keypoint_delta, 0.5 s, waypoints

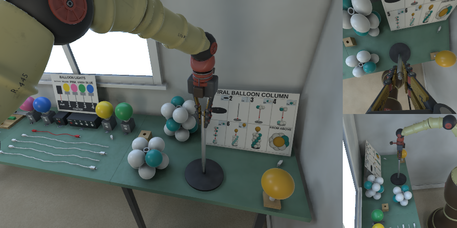R 70 493 601, 0 100 0, 91 0 -42, 16. Camera 822, -6 60 80, 99 10 0

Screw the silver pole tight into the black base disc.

R500500500490499505508500498
